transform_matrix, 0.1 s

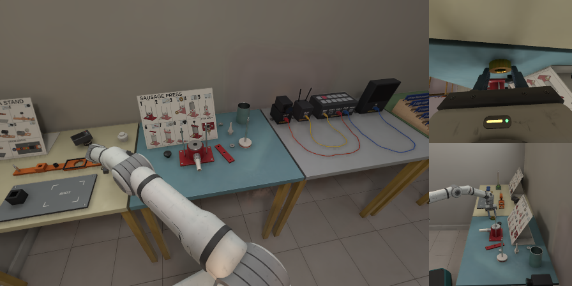R 744 141 23, 0 -71 -70, 100 0 0, 48. Base. Camera -1 114 775, 66 -32 -67, -44 -90 0
matrix: -0.001 1.000 0.001 0.744 0.705 0.002 -0.710 0.141 -0.710 0.000 -0.705 0.023; gripper: 0.048
base: 0.000 0.000 0.000

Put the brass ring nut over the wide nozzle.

matrix: -0.004 1.000 -0.002 0.743 0.713 0.002 -0.701 0.141 -0.701 -0.005 -0.713 0.036; gripper: 0.038
